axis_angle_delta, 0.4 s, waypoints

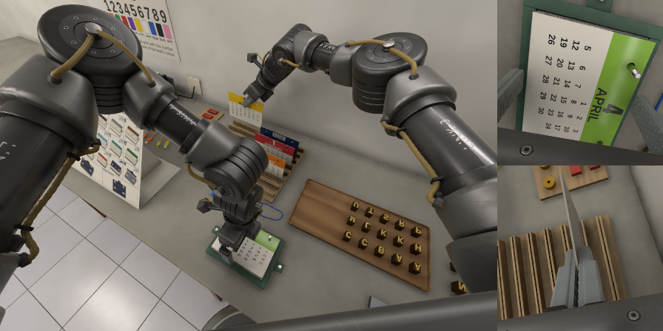R 783 -72 160, 36 45 -82, 77 -64 -1, 1. L 332 -12 46, -1 0 -100, 81 -59 -1, 110. Base. Head -6 50. Camera 127 -9 584, 64 -7 -76, -11 -99 0

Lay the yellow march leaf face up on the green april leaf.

right position: -2.4 0.2 6.2; rotation: 0.58 0.81 0.08 5.4; gripper: 0.0
left position: 1.4 0.0 4.7; rotation: -0.60 -0.79 -0.13 3.0
base: 0.0 0.0 0.0
head: -0.1 0.0
